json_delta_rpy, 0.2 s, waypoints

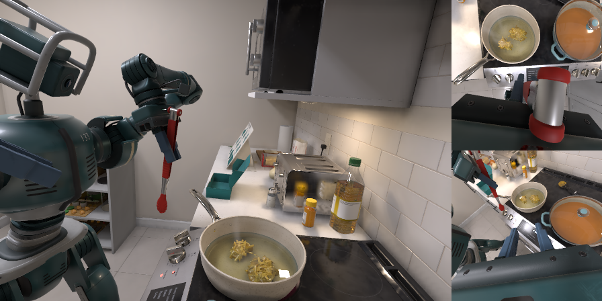R 401 -213 369, 30 73 -61, 93 -37 1, 36. L 392 71 318, 43 1 -90, 4 -100 1, 13. Base. Camera 691 -378 470, -34 91 -24, 93 36 6

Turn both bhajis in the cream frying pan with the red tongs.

{"right": {"position": {"x": -0.1, "y": 0.0, "z": 0.0}}, "left": {"position": {"x": 0.1, "y": 0.2, "z": 0.5}, "grip": 0.08}, "base": {"forward": 0.0, "left": 0.1, "turn_left": 0.0}}
